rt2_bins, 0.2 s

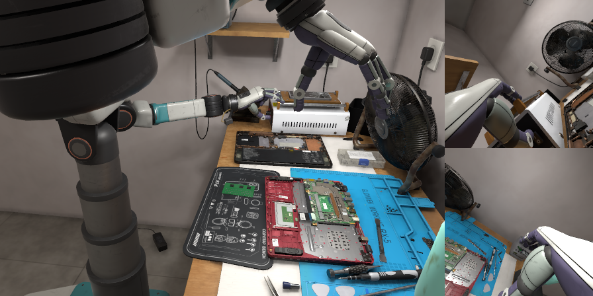R 490 -171 1086, 7 -1 -100, 99 -14 7, 93, tips 15 -10 122, 21 103 119, 4 105 123, -13 105 119, -28 101 98. L 431 461 840, 80 29 -52, -53 -6 -85, 61, tips 14 -9 122, 24 -86 123, 6 -85 123, -9 -31 77, -18 -32 68. Camera 369 -651 1252, -9 88 -46, 99 11 2

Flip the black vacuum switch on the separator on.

0 128 128 128 128 128 128 0 128 128 128 128 128 128 128 128 128 128 128 128 128 128 128 129 128 128 128 128 128 167 129 120 125 128 134 128 128 133 127 128 128 127 129 129 126
